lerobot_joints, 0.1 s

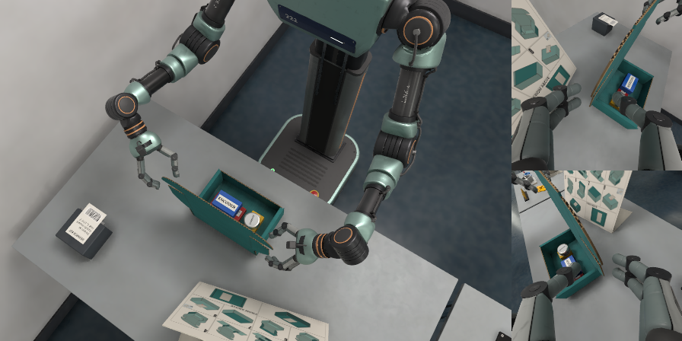R joints 26 16 77 61 -84 33, 621 -188 240, 30 70 -64, 86 -49 -13, 45, tips 0 -32 146, 12 31 147, -12 30 147. L joints 26 15 78 61 -84 34, 621 185 242, 31 -70 -64, -85 -50 14, 45, tips 0 32 146, 12 -30 146, -12 -31 146. Torso joints 880. Base. Camera 838 317 1390, -30 -24 -92, -55 83 -3
{"right_j1.pos": 26.3, "right_j2.pos": 15.9, "right_j3.pos": 76.8, "right_j4.pos": 61.0, "right_j5.pos": -84.1, "right_j6.pos": 33.1, "right_grip.pos": 36, "right_thumb_x.pos": 0.0, "right_thumb_y.pos": -32.0, "right_thumb_z.pos": 145.8, "right_index_x.pos": 11.5, "right_index_y.pos": 30.5, "right_index_z.pos": 147.0, "right_middle_x.pos": -11.5, "right_middle_y.pos": 30.4, "right_middle_z.pos": 146.5, "left_j1.pos": 26.1, "left_j2.pos": 15.5, "left_j3.pos": 77.6, "left_j4.pos": 60.6, "left_j5.pos": -83.9, "left_j6.pos": 34.1, "left_grip.pos": 36, "left_thumb_x.pos": 0.0, "left_thumb_y.pos": 31.6, "left_thumb_z.pos": 145.8, "left_index_x.pos": 11.5, "left_index_y.pos": -30.2, "left_index_z.pos": 146.3, "left_middle_x.pos": -11.5, "left_middle_y.pos": -30.5, "left_middle_z.pos": 146.2, "t1.pos": 880.0, "forward.pos": 0.0, "left.pos": 0.0, "turn_left.pos": 0.0}

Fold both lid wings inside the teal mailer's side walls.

{"right_j1.pos": 26.0, "right_j2.pos": 13.3, "right_j3.pos": 74.9, "right_j4.pos": 58.6, "right_j5.pos": -82.1, "right_j6.pos": 31.9, "right_grip.pos": 29, "right_thumb_x.pos": 0.0, "right_thumb_y.pos": -26.0, "right_thumb_z.pos": 144.9, "right_index_x.pos": 11.5, "right_index_y.pos": 25.5, "right_index_z.pos": 146.0, "right_middle_x.pos": -11.5, "right_middle_y.pos": 26.4, "right_middle_z.pos": 146.5, "left_j1.pos": 26.0, "left_j2.pos": 13.2, "left_j3.pos": 75.0, "left_j4.pos": 58.5, "left_j5.pos": -81.7, "left_j6.pos": 32.4, "left_grip.pos": 29, "left_thumb_x.pos": 0.0, "left_thumb_y.pos": 26.6, "left_thumb_z.pos": 144.8, "left_index_x.pos": 11.5, "left_index_y.pos": -26.2, "left_index_z.pos": 146.3, "left_middle_x.pos": -11.5, "left_middle_y.pos": -26.5, "left_middle_z.pos": 146.2, "t1.pos": 880.0, "forward.pos": 0.0, "left.pos": -0.1, "turn_left.pos": 0.0}
